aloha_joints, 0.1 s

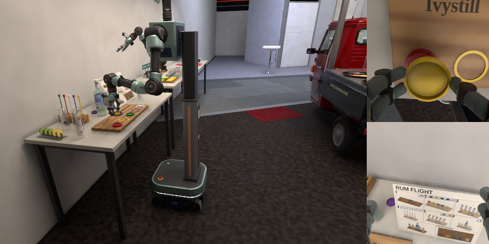R joints 31 23 126 33 -103 98, 580 -259 1296, 74 17 -64, 23 -97 0, 126, tips 0 -75 146, 12 74 147, -12 74 147. L joints -9 20 113 20 -102 98, 368 316 921, 1 0 -100, 0 -100 0, 53, tips 0 35 145, 12 -35 147, -12 -34 147. Torso joints 867. Base. Camera -432 1618 1430, 22 -90 -38, -97 -22 -2
[-0.160, 0.351, 1.977, 0.350, -1.783, 1.713, 0.42, 0.000, 0.035, 0.145, 0.012, -0.035, 0.147, -0.012, -0.034, 0.147, 0.542, 0.409, 2.204, 0.577, -1.792, 1.713, 1.00, 0.000, -0.075, 0.146, 0.012, 0.074, 0.147, -0.012, 0.074, 0.147, 0.867, 0.000, 0.000, 0.000]

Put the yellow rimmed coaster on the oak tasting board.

[-0.163, 0.116, 1.980, 0.116, -1.807, 1.621, 0.30, 0.000, 0.025, 0.144, 0.012, -0.025, 0.145, -0.012, -0.026, 0.145, 0.541, 0.409, 2.205, 0.578, -1.791, 1.714, 1.00, 0.000, -0.075, 0.146, 0.012, 0.074, 0.147, -0.012, 0.074, 0.147, 0.867, 0.000, 0.000, 0.000]
